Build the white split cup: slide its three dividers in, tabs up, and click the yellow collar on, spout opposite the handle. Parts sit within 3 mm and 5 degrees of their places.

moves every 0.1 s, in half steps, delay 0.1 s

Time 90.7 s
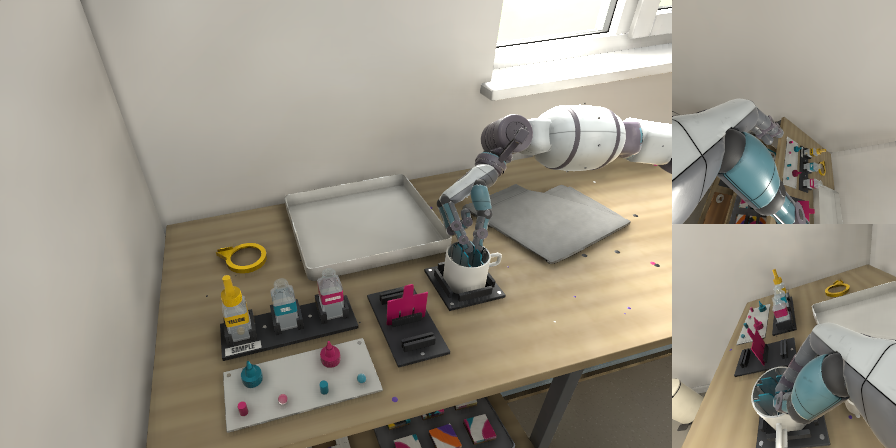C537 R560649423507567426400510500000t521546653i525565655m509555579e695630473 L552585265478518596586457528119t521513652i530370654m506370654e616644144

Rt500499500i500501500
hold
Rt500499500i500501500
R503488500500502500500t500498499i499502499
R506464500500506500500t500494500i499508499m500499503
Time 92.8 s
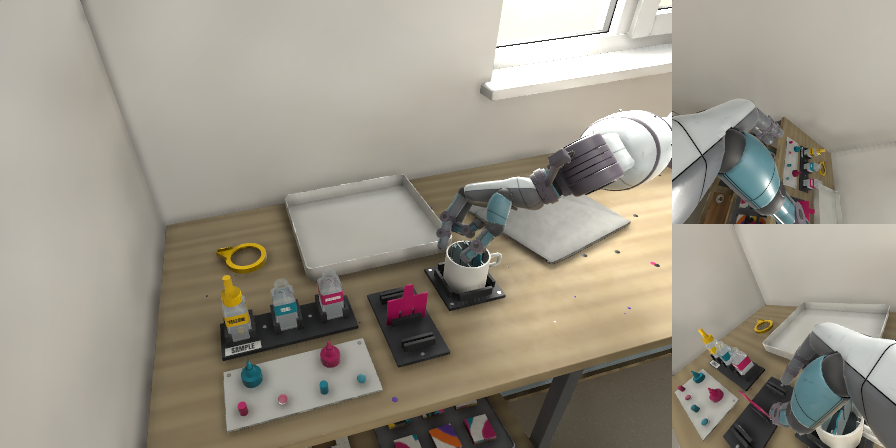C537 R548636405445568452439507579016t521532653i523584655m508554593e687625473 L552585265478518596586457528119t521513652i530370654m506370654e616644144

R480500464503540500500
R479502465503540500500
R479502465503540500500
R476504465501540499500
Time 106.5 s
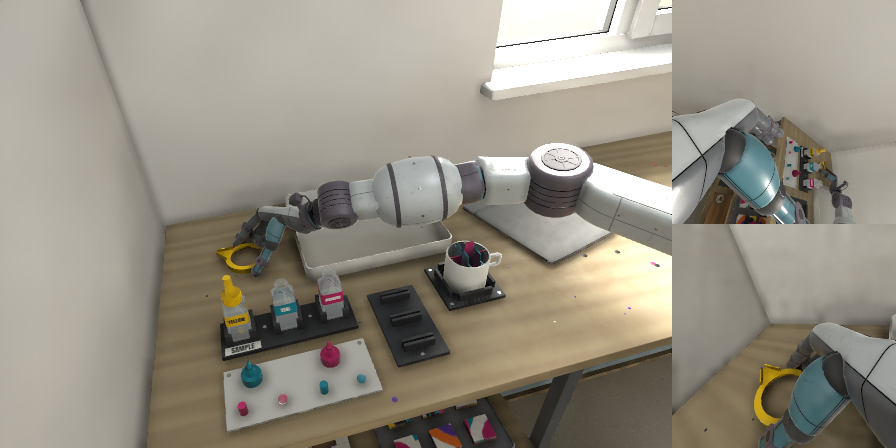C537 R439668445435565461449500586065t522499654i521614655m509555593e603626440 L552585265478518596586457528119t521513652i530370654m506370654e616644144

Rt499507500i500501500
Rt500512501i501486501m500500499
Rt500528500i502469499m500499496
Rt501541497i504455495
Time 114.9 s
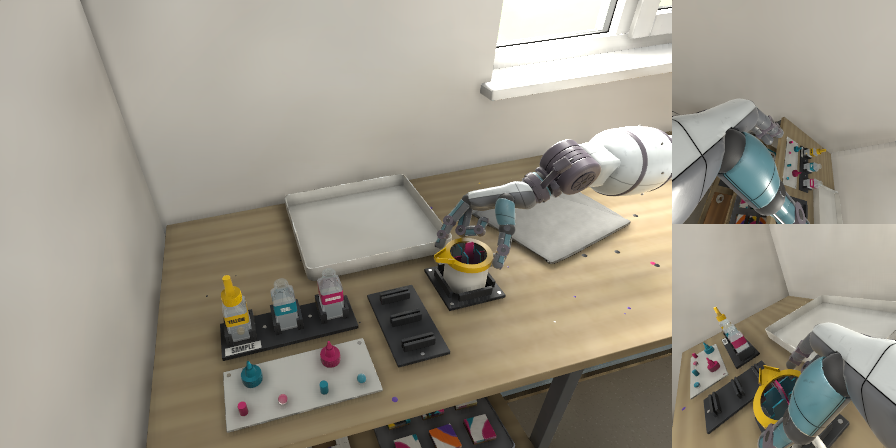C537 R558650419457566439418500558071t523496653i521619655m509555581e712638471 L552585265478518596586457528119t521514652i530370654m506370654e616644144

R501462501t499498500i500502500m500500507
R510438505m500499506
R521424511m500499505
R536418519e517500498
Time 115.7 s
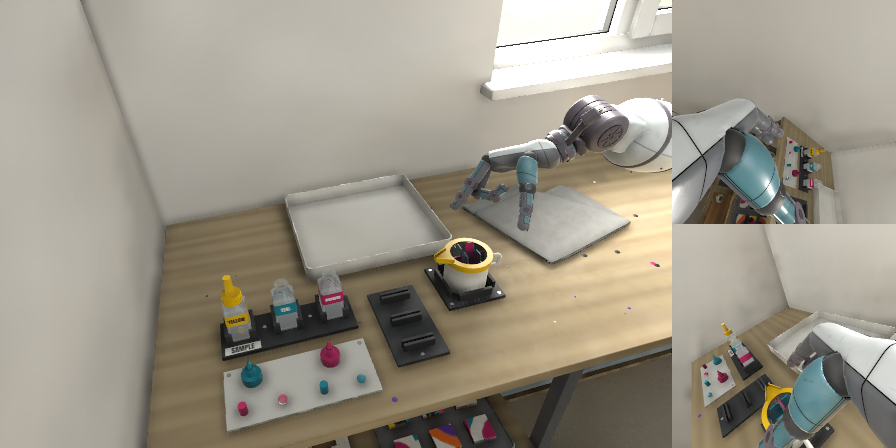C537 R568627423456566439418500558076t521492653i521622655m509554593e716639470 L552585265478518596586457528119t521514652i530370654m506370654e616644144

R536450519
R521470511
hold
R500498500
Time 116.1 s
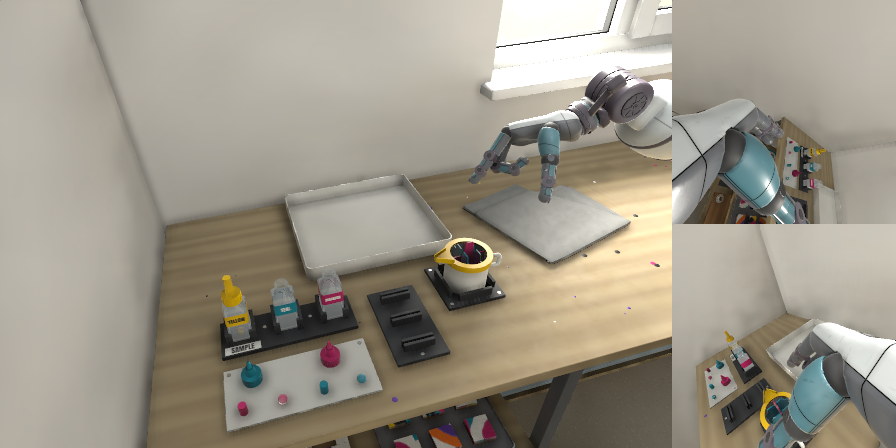C537 R576617427457566439418500558075t521493653i521622655m509554593e718641469 L552585265478518596586457528119t521514652i530370654m506370654e616644144

R500500500
hold
hold
hold
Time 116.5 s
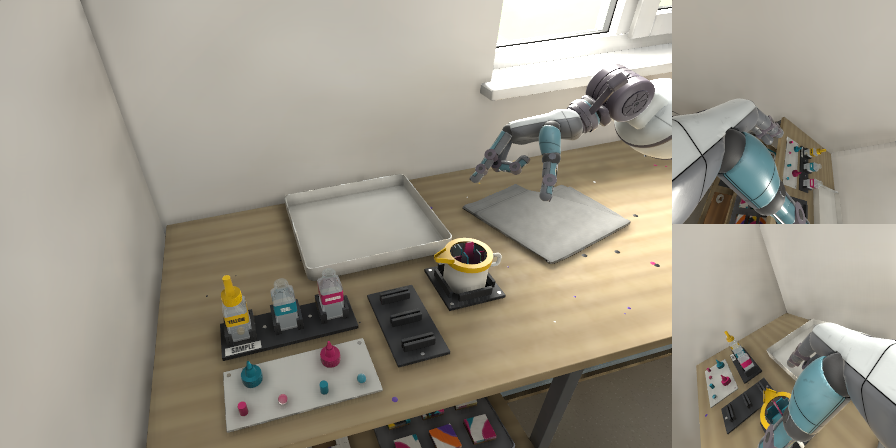C537 R576617427457566439418500558075t521493653i521622655m509554593e718641469 L552585265478518596586457528119t521514652i530370654m506370654e616644144

hold
hold
hold
hold
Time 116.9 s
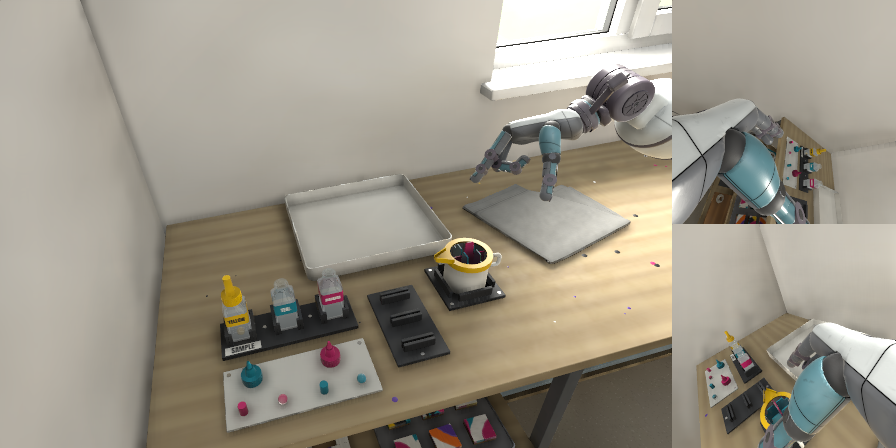C537 R576617427457566438418500558075t521493653i521622655m509554593e718641469 L552585265478518596586457528119t521514652i530370654m506370654e616644144

done
